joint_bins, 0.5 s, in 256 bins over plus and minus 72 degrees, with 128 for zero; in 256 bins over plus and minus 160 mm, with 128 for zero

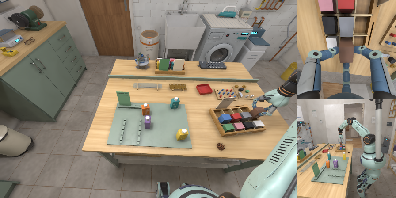R joints 42 43 71 5 61 -25, 446 -413 116, -1 0 -100, 94 -34 0, 38, tips 0 -28 146, 24 13 146, -23 13 146. Torso joints 288. Base. Camera 47 214 683, 62 3 -78, 5 -100 0

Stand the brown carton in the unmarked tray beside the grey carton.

128 135 126 130 125 127 41 128 128 128 128 128 128 128 128 128 128 128 128 128
